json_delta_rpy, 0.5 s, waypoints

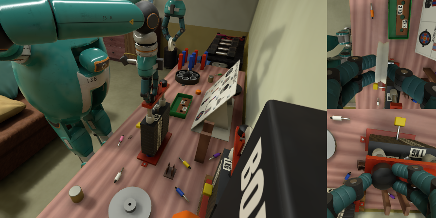R 461 -125 312, 1 9 -100, -18 98 9, 23, tips 0 -19 145, 12 21 146, -12 21 147. L 413 213 414, -4 0 -100, 100 -1 -4, 9, tips 0 13 145, 12 -12 146, -12 -13 146. Base. Camera 675 -569 623, -28 75 -60, 93 37 4

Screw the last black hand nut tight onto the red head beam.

{"right": {"position": {"x": 0.4, "y": 1.2, "z": 0.4}, "rotation": {"roll": -1.6, "pitch": 4.3, "yaw": -66.8}, "grip": 0.06, "thumb": {"thumb_x": 0.0, "thumb_y": 15.1, "thumb_z": -5.6}, "index": {"index_x": 0.0, "index_y": -11.5, "index_z": -3.7}, "middle": {"middle_x": 0.0, "middle_y": -12.9, "middle_z": -4.6}}, "left": {"position": {"x": 0.2, "y": 0.4, "z": -0.3}, "grip": 0.00, "thumb": {"thumb_x": 0.0, "thumb_y": -14.8, "thumb_z": -6.5}, "index": {"index_x": 0.0, "index_y": 12.3, "index_z": -5.0}, "middle": {"middle_x": 0.0, "middle_y": 12.0, "middle_z": -5.1}}, "base": {"forward": -0.5, "left": 0.3, "turn_left": 0.0}}
